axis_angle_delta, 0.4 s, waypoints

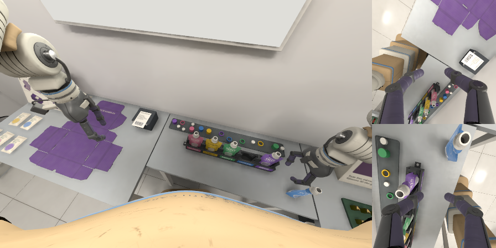R 216 -415 180, 0 0 -100, -99 11 0, 40, tips 0 -29 146, 0 28 147. L 307 276 340, 0 0 -100, 95 32 0, 40, tips 0 29 146, 0 -28 146. Base. Head 0 55. Camera 87 -1 685, 57 0 -82, 0 -100 0

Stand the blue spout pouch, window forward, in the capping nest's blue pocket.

right position: -6.4 -10.1 -0.3; rotation: 0.84 0.51 0.18 0.1; gripper: 4.0; thumb: 0.0 -0.1 0.0; index: 0.0 0.1 0.0
left position: 0.0 0.0 0.0; rotation: 0.86 -0.50 -0.05 0.1; gripper: 4.0; thumb: 0.0 0.1 0.0; index: 0.0 -0.1 0.0
base: 0.0 0.0 0.0
head: 0.1 0.0
